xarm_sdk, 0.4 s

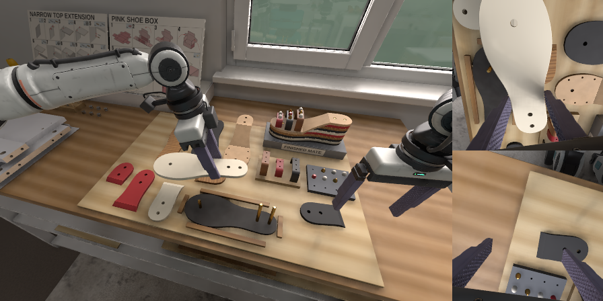R 431 -264 79, 0 0 -100, -7 100 0, 119. L 464 103 112, 4 -26 -96, 99 16 -1, 57. Base. Camera 150 15 481, 70 13 -70, 19 -98 0
right.set_servo_cartesian([430.6, -263.7, 79.0, 179.9, 0.2, -176.1])
right.set_gripper_position(790)
left.set_servo_cartesian([464.3, 103.4, 112.2, -179.7, 15.3, 99.0])
left.set_gripper_position(379)
base.move(0.0, 0.0, 0.0)

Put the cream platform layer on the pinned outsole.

right.set_servo_cartesian([430.4, -264.0, 78.5, 179.9, 0.1, -176.1])
left.set_servo_cartesian([430.5, 60.3, 119.9, -180.2, 17.5, 87.3])
left.set_gripper_position(313)
